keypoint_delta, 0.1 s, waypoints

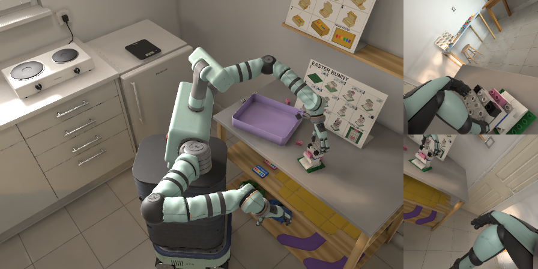R 197 1086 664, 0 100 0, 100 0 8, 81, tips 13 -10 103, 18 89 104, 3 90 105. L 479 1185 1118, 0 100 -2, -35 1 94, 60, tips 13 -6 104, 18 -78 105, 3 -78 105. Base. Camera 1298, -3 70 72, 100 5 0

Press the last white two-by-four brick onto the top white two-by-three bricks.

R499500501503500498503499499t500500500i500500500m500500500 L500490499498499508502501496t500503500i500497500m500498500 B500500500
